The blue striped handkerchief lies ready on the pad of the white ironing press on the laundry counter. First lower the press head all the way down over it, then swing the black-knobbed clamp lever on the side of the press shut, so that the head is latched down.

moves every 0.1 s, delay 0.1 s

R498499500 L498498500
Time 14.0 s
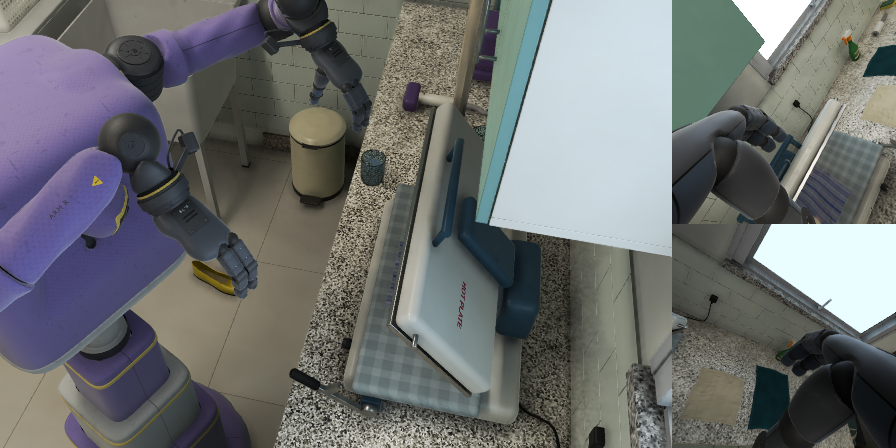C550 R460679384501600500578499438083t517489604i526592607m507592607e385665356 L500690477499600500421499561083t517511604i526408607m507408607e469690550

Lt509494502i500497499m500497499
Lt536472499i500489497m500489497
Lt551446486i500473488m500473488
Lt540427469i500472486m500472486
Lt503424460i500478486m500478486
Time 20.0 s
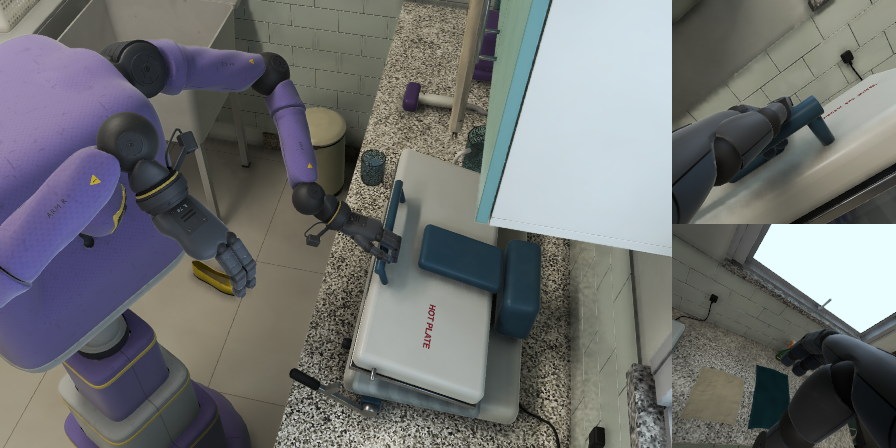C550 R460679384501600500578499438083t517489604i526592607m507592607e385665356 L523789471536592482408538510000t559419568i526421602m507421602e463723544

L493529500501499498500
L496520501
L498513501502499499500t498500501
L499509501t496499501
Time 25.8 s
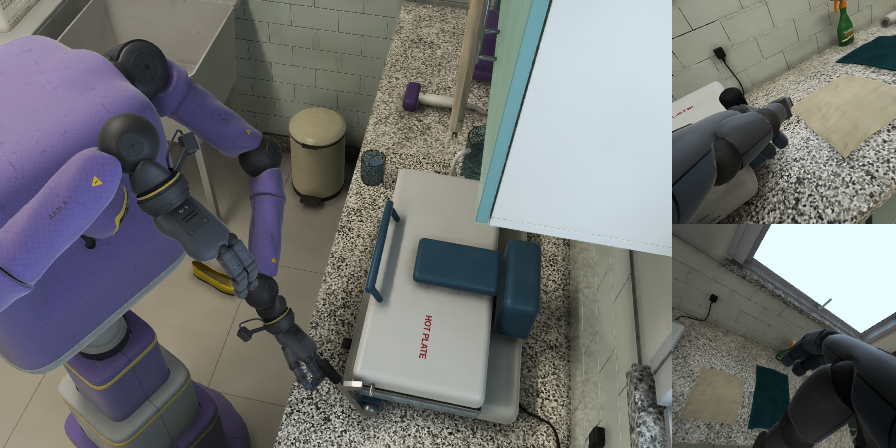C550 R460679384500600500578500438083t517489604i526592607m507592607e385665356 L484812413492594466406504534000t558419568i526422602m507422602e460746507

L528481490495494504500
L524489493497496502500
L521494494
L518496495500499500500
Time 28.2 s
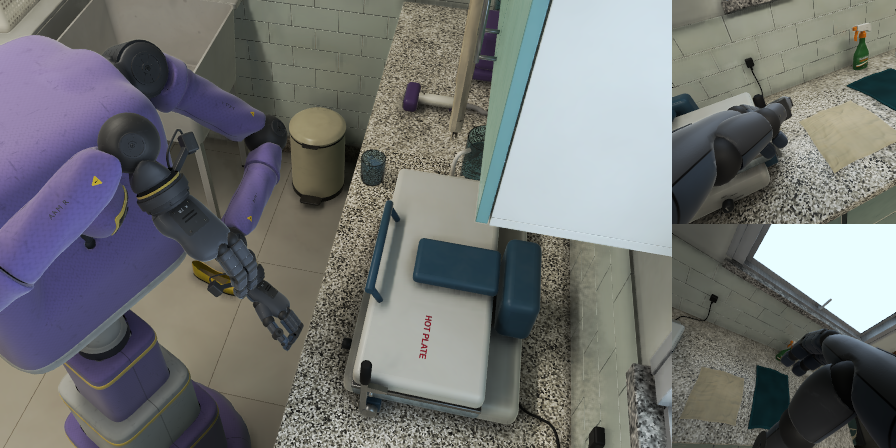C550 R460679384500600500578500438083t517489604i526592607m507592607e385665356 L469785419491590457402501522000t558419568i526421602m507421602e462742518

L499499500
hold
L499499500
hold
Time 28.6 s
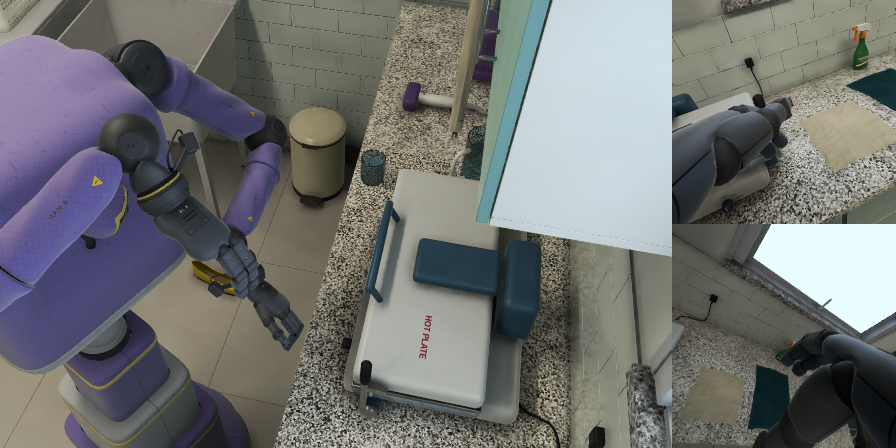C550 R460679384500600500578500438083t517489604i526592607m507592607e385665356 L469785419491590457402501522000t558419568i526421602m507421602e462742518

L499499500
hold
hold
hold
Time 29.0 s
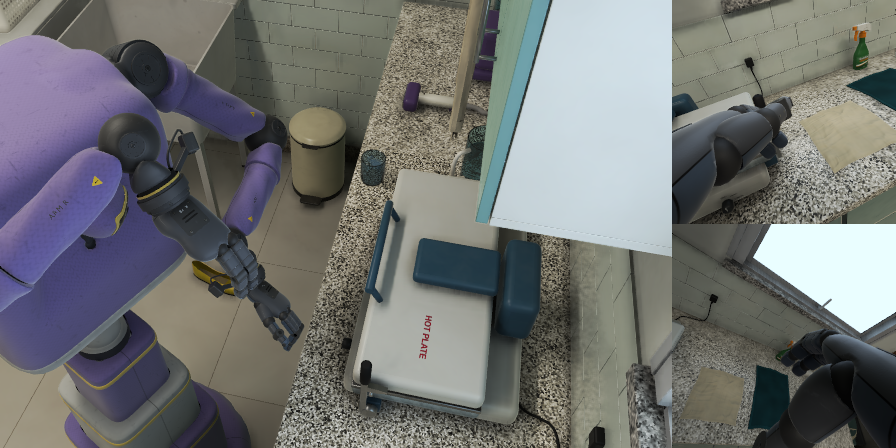C550 R460679384500600500578500438083t517489604i526592607m507592607e385665356 L470785419491590457402501522000t558419568i526421602m507421602e462742518

done
